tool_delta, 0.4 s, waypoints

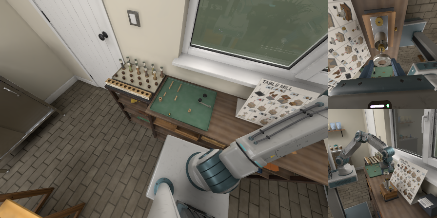R 704 520 179, -42 89 18, -40 0 -92, 52. Base. Camera 755, 0 87 50, 100 0 0

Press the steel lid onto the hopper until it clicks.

R508499497500500500490 B500500500
